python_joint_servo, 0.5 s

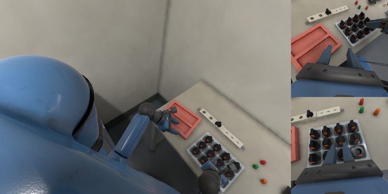R joints -31 -23 120 -34 -67 -128, 413 -149 847, 68 -19 -71, -27 -96 0, 23. L joints 7 -12 120 42 -85 120, 438 108 898, 39 -62 -68, -85 -53 0, 49. Torso joints 686. Base. Camera 87 45 1603, 47 37 -80, 62 -78 0
right.servo_j([-0.539, -0.400, 2.100, -0.587, -1.172, -2.239])
right.gripper.move(0.023)
left.servo_j([0.114, -0.215, 2.096, 0.728, -1.476, 2.102])
left.gripper.move(0.049)
torso.move(0.686)
base.move(0.000, 0.000, 0.000)

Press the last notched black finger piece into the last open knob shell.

right.servo_j([-0.446, -0.067, 1.864, -0.519, -1.213, -2.381])
right.gripper.move(0.056)
left.servo_j([0.113, -0.216, 2.097, 0.728, -1.475, 2.102])
